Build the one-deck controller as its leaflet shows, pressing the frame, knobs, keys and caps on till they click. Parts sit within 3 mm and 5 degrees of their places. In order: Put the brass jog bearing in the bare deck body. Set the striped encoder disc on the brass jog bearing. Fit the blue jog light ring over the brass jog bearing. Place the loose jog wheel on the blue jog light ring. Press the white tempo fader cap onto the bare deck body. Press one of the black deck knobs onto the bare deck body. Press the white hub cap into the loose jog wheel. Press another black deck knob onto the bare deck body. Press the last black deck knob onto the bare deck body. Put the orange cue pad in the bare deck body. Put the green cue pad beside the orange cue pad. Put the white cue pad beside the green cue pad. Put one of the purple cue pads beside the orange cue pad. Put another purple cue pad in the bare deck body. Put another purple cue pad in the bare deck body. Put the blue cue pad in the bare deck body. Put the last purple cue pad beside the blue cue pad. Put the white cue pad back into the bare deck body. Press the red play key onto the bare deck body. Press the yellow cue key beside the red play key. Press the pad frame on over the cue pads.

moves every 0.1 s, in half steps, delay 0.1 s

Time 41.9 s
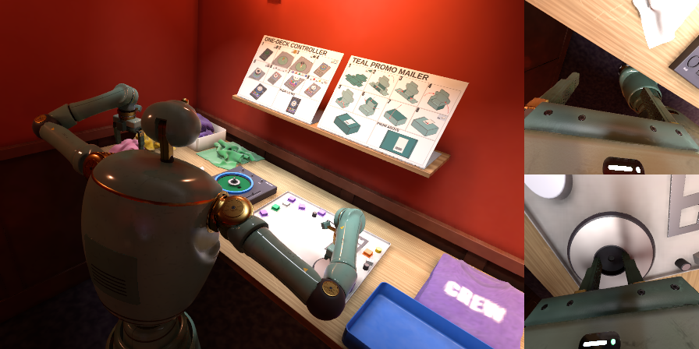C530 R581703446501600500570499571037e553657380 L378663560500600500591500459110e320633524

R479456526
R459458550
R442466572e542484553
R435476584e548482568
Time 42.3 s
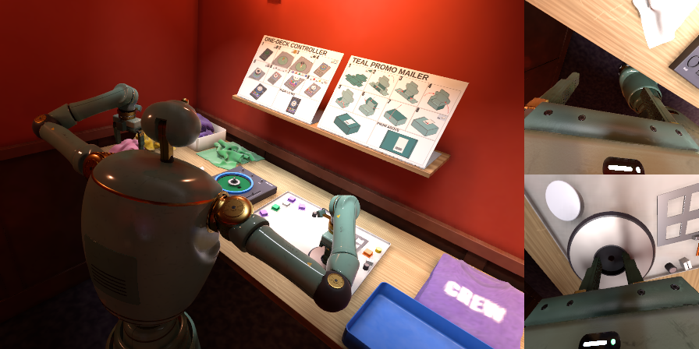C530 R575695454501600500570499571038e556654383 L378663559500600500591500459110e320633524

R434482586
R432486585
R430486584
R432486585
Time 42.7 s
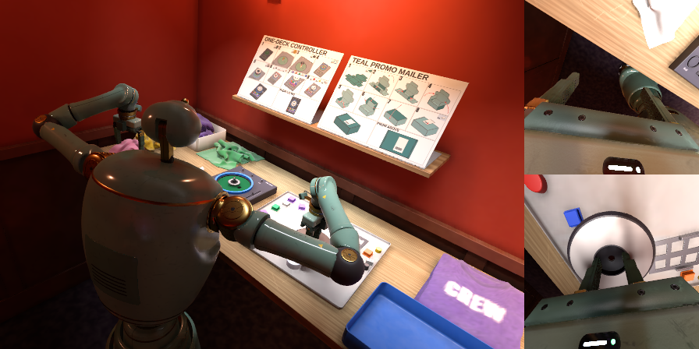C530 R561692472501600500570499571038e567648399 L378663560500600500591500459110e321633524

R432488585
R432488585
R433486588e513450615
R433486588e500452616
